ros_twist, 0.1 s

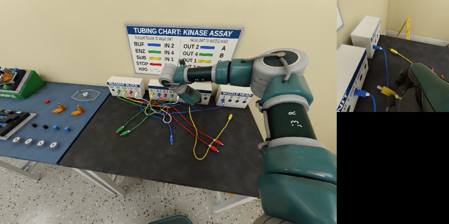R 592 -235 93, 39 -16 -91, -55 -83 -9, 1, tips 18 35 107, 18 57 109, 6 46 62, -10 43 55, -22 42 50. Base. Head -12 46. Camera 133 -19 528, 68 -14 -72, -20 -98 0

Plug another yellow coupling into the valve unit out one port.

twist: {linear: {x: 0.077, y: 0.110, z: -0.137}, angular: {x: -0.03, y: -0.13, z: 0.50}}
gripper: {position: 0.000}
thumb: {thumb_x: 0.005, thumb_y: 0.015, thumb_z: -0.017}
index: {index_x: 0.001, index_y: -0.001, index_z: -0.009}
middle: {middle_x: 0.000, middle_y: 0.000, middle_z: 0.000}
ring: {ring_x: 0.000, ring_y: 0.000, ring_z: 0.000}
little: {little_x: 0.000, little_y: 0.000, little_z: 0.000}
cmd_vel: {linear: {x: 0.000, y: 0.000}, angular: {z: 0.00}}
head: {pan: 0.00, tilt: 0.00}
